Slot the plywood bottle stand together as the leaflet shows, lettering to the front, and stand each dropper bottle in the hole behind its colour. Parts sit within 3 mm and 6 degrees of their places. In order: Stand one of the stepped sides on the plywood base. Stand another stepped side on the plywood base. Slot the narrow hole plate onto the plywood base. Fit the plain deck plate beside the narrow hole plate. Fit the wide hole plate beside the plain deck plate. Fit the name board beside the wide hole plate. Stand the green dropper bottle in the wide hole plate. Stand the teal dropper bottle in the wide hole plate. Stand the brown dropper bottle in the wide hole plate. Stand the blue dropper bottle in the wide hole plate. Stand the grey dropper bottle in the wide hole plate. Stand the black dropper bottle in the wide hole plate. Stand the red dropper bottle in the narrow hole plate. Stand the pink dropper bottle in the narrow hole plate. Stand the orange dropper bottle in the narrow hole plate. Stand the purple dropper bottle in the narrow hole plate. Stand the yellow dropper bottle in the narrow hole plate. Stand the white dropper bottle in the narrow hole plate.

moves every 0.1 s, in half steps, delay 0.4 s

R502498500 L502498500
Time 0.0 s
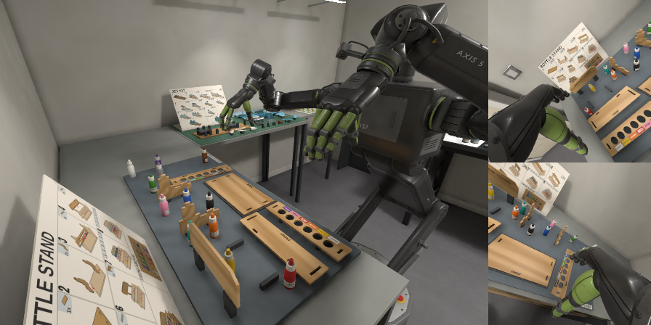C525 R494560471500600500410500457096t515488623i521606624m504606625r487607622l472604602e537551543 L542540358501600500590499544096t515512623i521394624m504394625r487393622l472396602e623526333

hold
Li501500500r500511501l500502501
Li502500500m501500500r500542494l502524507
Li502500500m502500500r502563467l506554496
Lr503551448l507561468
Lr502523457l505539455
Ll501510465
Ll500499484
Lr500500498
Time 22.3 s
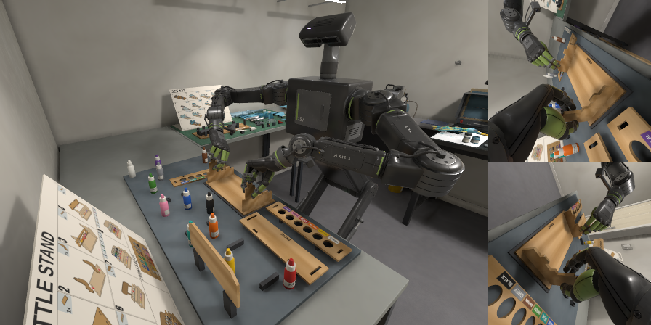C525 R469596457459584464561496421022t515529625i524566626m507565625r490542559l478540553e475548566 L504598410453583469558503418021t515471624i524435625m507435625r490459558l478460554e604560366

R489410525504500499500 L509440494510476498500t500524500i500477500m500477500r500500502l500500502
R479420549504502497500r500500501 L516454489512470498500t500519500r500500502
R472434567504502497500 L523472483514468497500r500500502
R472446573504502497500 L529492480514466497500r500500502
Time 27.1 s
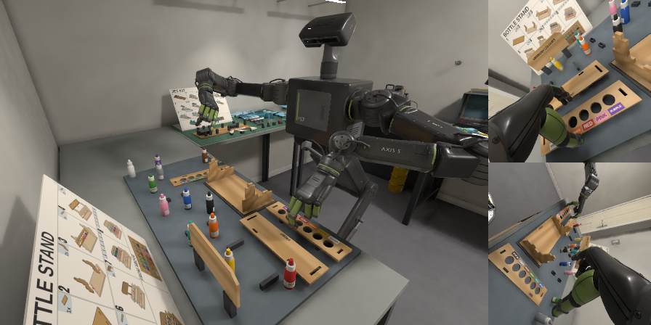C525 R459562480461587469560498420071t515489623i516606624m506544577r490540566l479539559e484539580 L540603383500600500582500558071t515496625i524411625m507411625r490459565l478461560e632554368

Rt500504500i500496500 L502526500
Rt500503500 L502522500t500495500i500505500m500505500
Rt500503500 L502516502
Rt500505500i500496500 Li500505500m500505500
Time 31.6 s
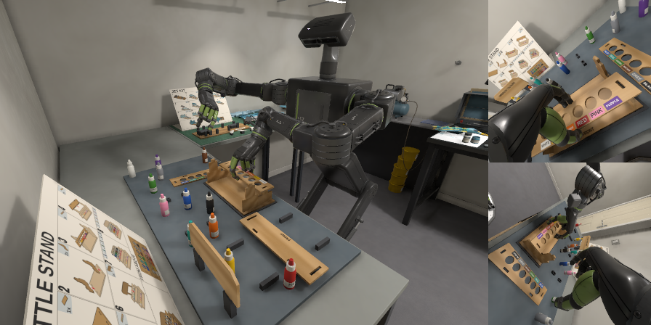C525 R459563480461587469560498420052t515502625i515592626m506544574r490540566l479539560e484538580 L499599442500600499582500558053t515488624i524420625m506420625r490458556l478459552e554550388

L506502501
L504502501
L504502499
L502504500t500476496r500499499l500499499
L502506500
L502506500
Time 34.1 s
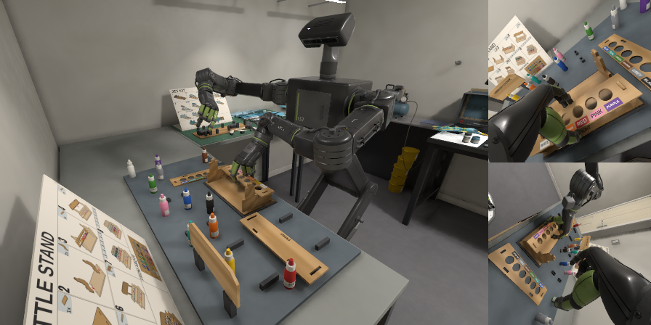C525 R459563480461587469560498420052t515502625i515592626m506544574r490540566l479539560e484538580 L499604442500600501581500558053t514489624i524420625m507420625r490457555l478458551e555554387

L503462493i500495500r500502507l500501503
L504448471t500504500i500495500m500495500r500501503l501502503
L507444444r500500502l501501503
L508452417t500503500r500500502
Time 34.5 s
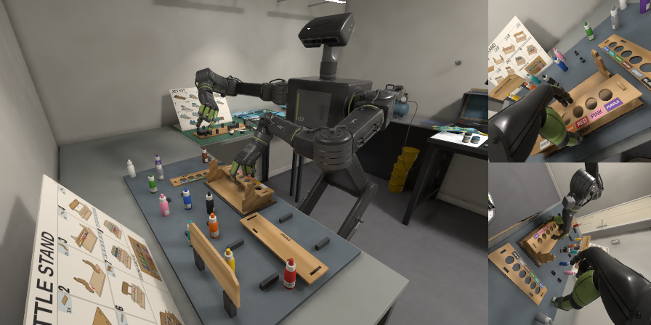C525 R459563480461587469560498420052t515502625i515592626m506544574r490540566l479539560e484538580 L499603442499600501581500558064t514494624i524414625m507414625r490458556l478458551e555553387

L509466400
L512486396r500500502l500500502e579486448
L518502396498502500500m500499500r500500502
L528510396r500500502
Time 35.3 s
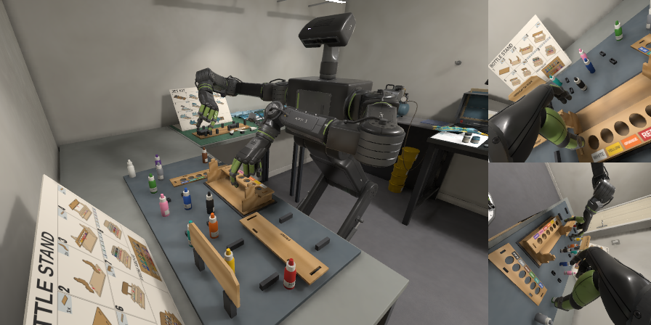C525 R459563480461587469560498420052t515502625i515592626m506544574r490540566l479539560e484538580 L502590414500600500582500558080t515501624i524406625m507406625r490459564l479461559e576544372

L544520404498500498500
L542524412
L538526423
L528530446
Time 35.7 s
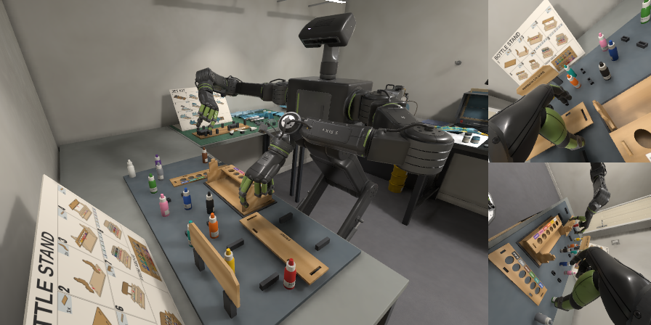C525 R459562480461587469560498420052t515502625i515592626m506544574r490540566l479539560e484538580 L508593394500600500582500558080t515501624i524406625m507406625r490459566l479461559e596545365

L516528468
L507518486
hold
hold
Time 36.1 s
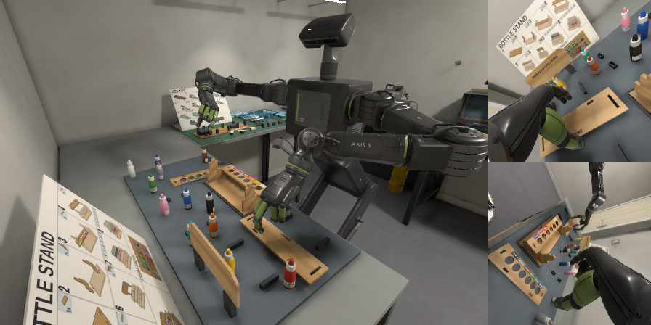C525 R459562480461587469560498420052t515502625i515592626m506544574r490540566l479539560e484538580 L518599372501600499582500557080t515501624i524406625m507406625r490459566l479461559e612546364

L502498502
R502498502
hold
hold
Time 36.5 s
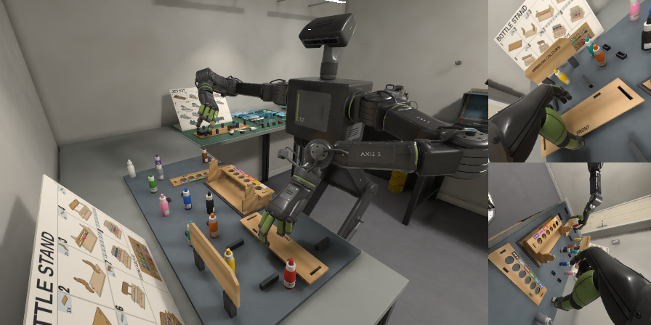C525 R459563480461587469560498420052t515502625i515592626m506544574r490540566l479539560e484538580 L520604368501600499582500557080t515501624i524406625m507406625r490459566l479461559e615548364

L500498502
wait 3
L502510502
L502522502
L502528502
L502524500t500495500i500506500m500505500e496502501
L502518500
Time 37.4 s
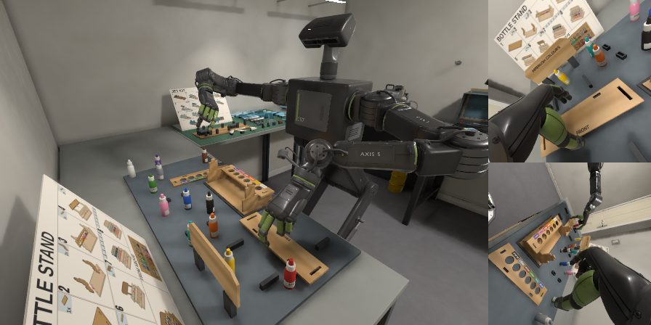C525 R459563480461587469560498420052t515502625i515592626m506544574r490540566l479539560e484538580 L520604368501600499582500558080t515501624i524406625m507406625r490459566l479461559e615548364

L500508500t500495500i500506500m500505500
L502506502t500495500i500506500m500505500
Lt500495500i500506500m500505500
Lt500495500i500506500m500505500
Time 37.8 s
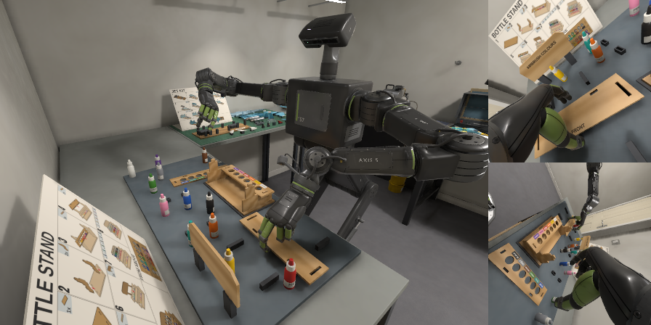C525 R459563480461587469560498420052t515502625i515592626m506544574r490540566l479539560e484538580 L520608368501600499582500558080t515501624i524406625m507406625r490459566l479461559e615549364

Lt500501500i500501500m500505500
Lt500496500i500502500m500501500
Lt501486500i499506500m500504499r500500498l500499499
Lt501476499i499510500m499508499r500500497l501500497
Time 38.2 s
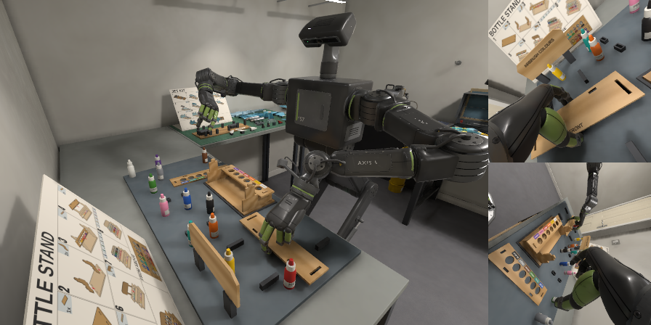C525 R459563480461587469560498420052t515502625i515592626m506544574r490540566l479539560e484538580 L520611368501600499582500557066t515495624i524414625m507413625r490459566l479461559e615550364

Lt502474497i499512499m499511498l501499497
Li499514499m500512498r500500497
Lm500512498r500500497l501499498
L500494502l500500498
L500474502t501476497r500500497l500500498
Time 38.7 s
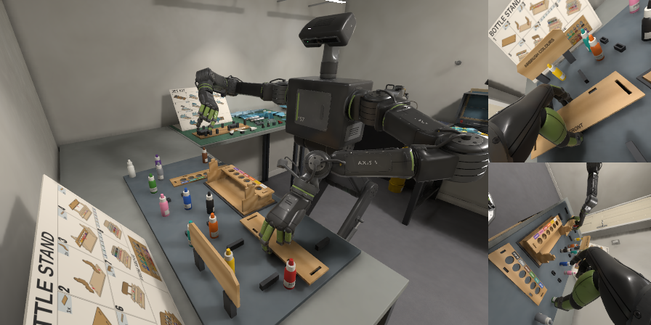C525 R459563480461587469560498420052t515502625i515592626m506544574r490540566l479539560e484538580 L520611368501600499582500557063t515493624i524416625m507415625r490459565l478461559e615550364

L500450502
L499426506r500499497l500499498
L493408514
L485402525
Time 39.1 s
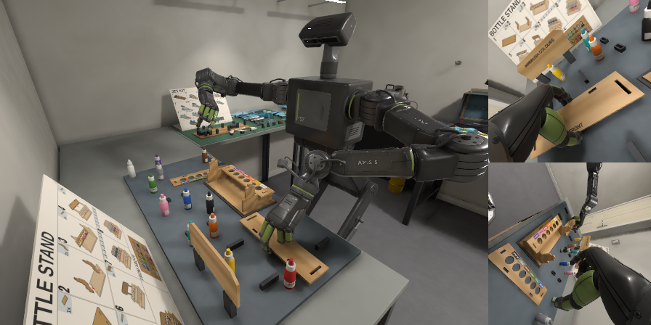C525 R459563480461587469560498420052t515502625i515592626m506544574r490540566l479539560e484538580 L520610368501600499582500557062t515492624i524416625m506415625r490459560l479460555e615550364

L475408540r500499498l500499499e460462496
L464428556
L455450572
L449476582
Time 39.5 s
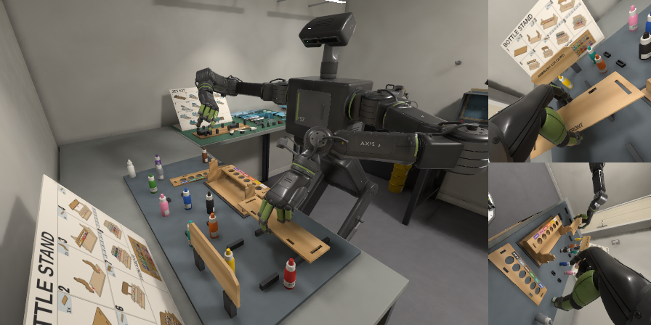C525 R459562480461587469560498420052t515502625i515592626m506544574r490540566l479539560e484538580 L519593370501600499582500558062t515492624i524416625m506415625r490459557l478459552e614545364

L448494586
L449502590
L452504589e410494528
L457502592e413490534
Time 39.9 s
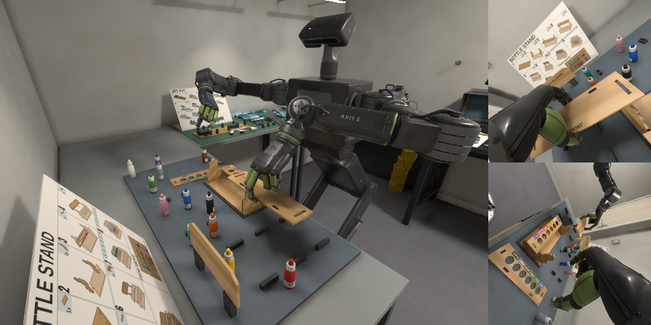C525 R459563480461587469560498420052t515502625i515592626m506544574r490540566l479539560e484538580 L512581381501600499582500558062t515492624i524416625m506415625r490458556l478459551e602539364

L460496594
L460496594
L459498592
L463508583
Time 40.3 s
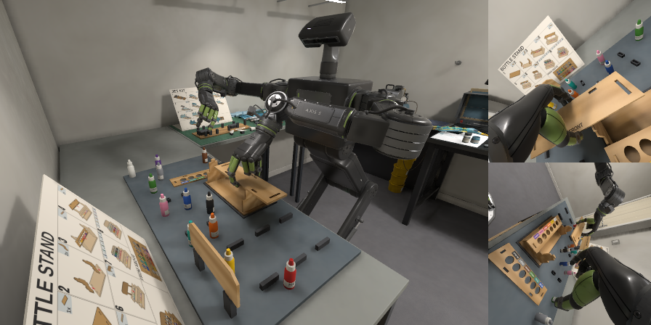C525 R459562480461587469560498420052t515502625i515592626m506544574r490540566l479539560e484538580 L499581402501600499582500558062t515492624i524416625m506415625r490458556l478458551e583538369

L469516569
L481524547e458506537
L491526526
L498516511
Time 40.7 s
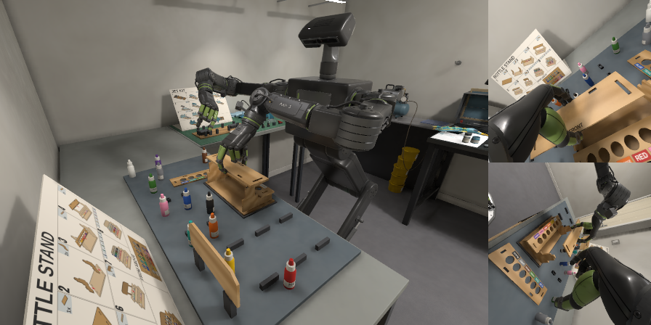C525 R459563480461587469560498420052t515502625i515592626m506544574r490540566l479539560e484538580 L491581421501600499582500558062t515492624i524416625m506415625r490458556l478458551e564537379

hold
hold
hold
hold
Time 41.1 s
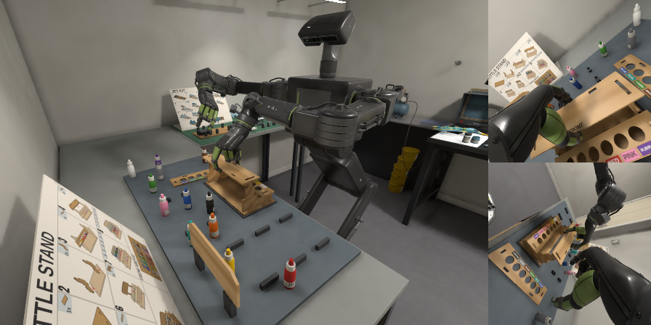C525 R459563480461587469560498420052t515502625i515592626m506544574r490540566l479539560e484537581 L485586432501600499582500558062t515492624i524416625m506415625r490458556l478459551e555539386

hold
L504498497
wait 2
L502496500
hold
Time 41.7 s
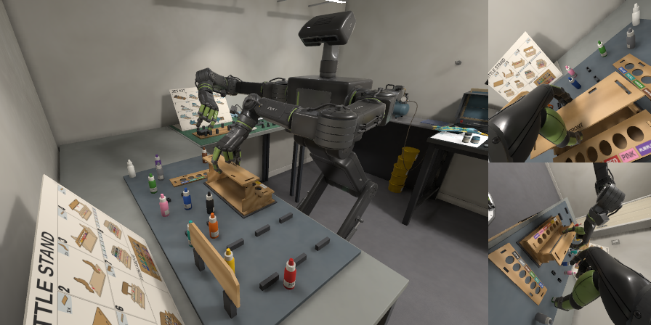C525 R459563480461587469560498420052t515502625i515592626m506544574r490540566l479539560e484537581 L485586432500600499582500558062t515492624i524416625m506415625r490458556l478459551e554540386

hold
L504500499
L504502501500498502500
hold
L502502500
L502508500
L502512500
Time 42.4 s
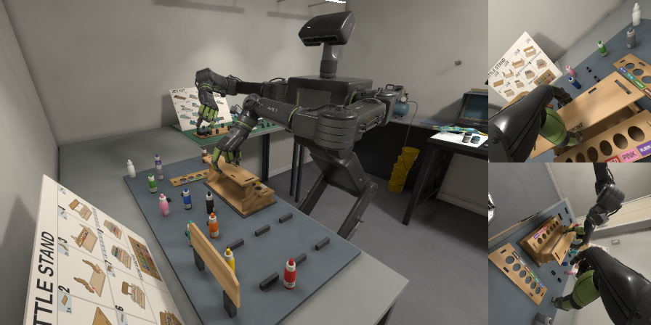C525 R459563480461587469560498420052t515502625i515592626m506544574r490540566l479539560e484537581 L485587432500600499582500558062t515492624i524416625m506415625r490458556l478459551e555540386

L504514499
L504514499
L502512500
L502508500
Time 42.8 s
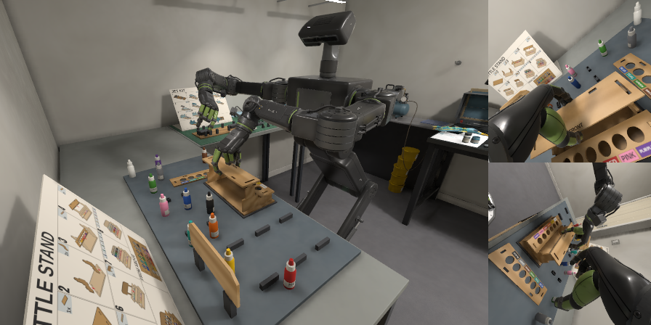C525 R459563480461587469560498420052t515502625i515592626m506544574r490540566l479539560e484537581 L485588432500600499581501558062t515492624i524416625m506415625r490458556l478459551e555541386

hold
hold
hold
L502508500498500498500
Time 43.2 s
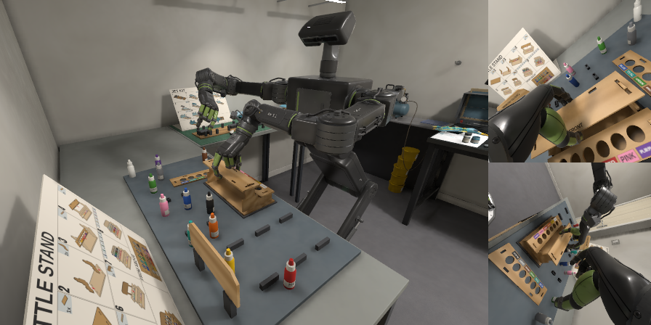C525 R459563480461587469560498420052t515502625i515592626m506544574r490540566l479539560e484537581 L485592432500600499581501558062t515492624i524416625m506415625r490458556l478459551e555543386

L502520502495500497500
L502528502
L502528500
L502522500500500500500
L504518499
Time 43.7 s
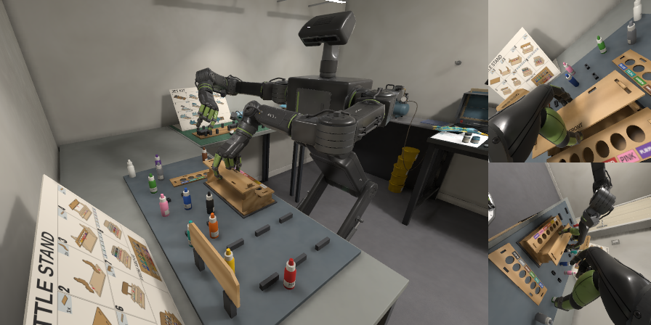C525 R459563480461587469560498420052t515502625i515592626m506544574r490540566l479539560e484537581 L485593432500600498581501558062t515492624i524416625m506415625r490458556l478459551e554543387

L504512499
L502508500
L502502500
hold
